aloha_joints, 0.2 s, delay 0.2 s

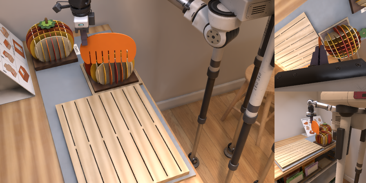R joints 63 108 -76 90 -72 103 -133, 742 -133 288, 0 0 -100, -27 -96 0, 2. Torso joints 682. Base. Camera 926 901 1016, -26 -68 -69, -94 35 1
[1.095, 1.877, -1.330, 1.572, -1.258, 1.797, -2.318, 0.02, 0.682, 0.000, 0.000, 0.000]

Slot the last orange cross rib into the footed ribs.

[1.218, 1.845, -1.276, 1.579, -1.285, 1.852, -2.690, 0.00, 0.682, 0.000, 0.000, 0.000]
